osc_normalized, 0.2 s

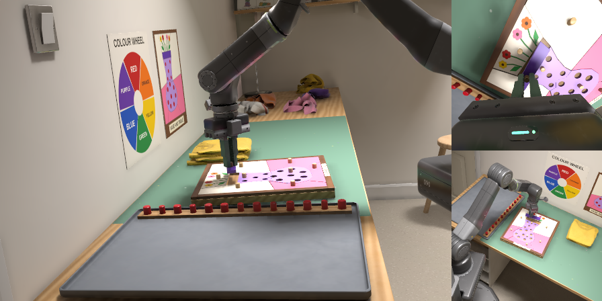R 569 -340 82, 1 0 -100, -90 -43 -1, 11. Base. Camera 733 960 420, -11 -97 -23, -98 14 -10

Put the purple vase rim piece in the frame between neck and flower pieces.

[-0.006, -0.038, -0.101, 0.007, 0.001, -0.118, 0.88, 0.000, 0.000, 0.000]
